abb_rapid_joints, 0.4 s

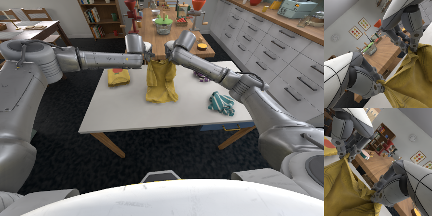R joints 62 37 -51 89 31 -60 41, 831 -112 1029, 34 0 -94, 88 35 31, 1, tips 17 40 136, 25 57 136, 7 57 137, -11 51 132. L joints 86 38 -90 86 34 -47 74, 829 20 1029, 34 0 -94, -88 34 -32, 0, tips 17 -44 135, 27 -58 137, 6 -48 133, -11 -51 132. Torso joints 720. Base. Camera 132 -7 1410, 60 -5 -80, -9 -100 0
T_ROB_R: MoveAbsJ [61.7,37.2,-51.3,89.3,30.7,-59.9,41.3], vmax, fine, tool0;
T_ROB_R: g_MoveTo 0.8;
T_ROB_R: Set_thumb [16.6,39.9,135.8];
T_ROB_R: Set_index [24.9,56.5,136.4];
T_ROB_R: Set_middle [6.7,57.3,136.9];
T_ROB_R: Set_ring [-11.1,51.3,131.6];
T_ROB_L: MoveAbsJ [85.9,38.2,-89.9,86.3,34.0,-47.1,74.4], vmax, fine, tool0;
T_ROB_L: g_MoveTo 0.0;
T_ROB_L: Set_thumb [17.3,-43.6,134.7];
T_ROB_L: Set_index [26.8,-57.5,136.7];
T_ROB_L: Set_middle [5.9,-47.6,133.3];
T_ROB_L: Set_ring [-11.4,-51.3,131.7];
Set_torso [720.0];
Set_base [0.0,0.0,0.0];

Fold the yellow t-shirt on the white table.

T_ROB_R: MoveAbsJ [61.8,37.6,-52.0,89.3,30.4,-59.1,42.0], vmax, fine, tool0;
T_ROB_R: g_MoveTo 0.0;
T_ROB_R: Set_thumb [19.6,65.8,125.8];
T_ROB_R: Set_index [21.5,40.8,130.2];
T_ROB_R: Set_middle [6.0,48.1,132.3];
T_ROB_L: MoveAbsJ [85.6,38.0,-89.9,85.9,33.5,-46.9,74.5], vmax, fine, tool0;
T_ROB_L: g_MoveTo 0.2;
T_ROB_L: Set_thumb [19.3,-65.5,126.6];
T_ROB_L: Set_index [22.0,-41.1,130.0];
T_ROB_L: Set_middle [5.7,-45.7,132.4];
Set_base [-0.1,0.0,0.0];
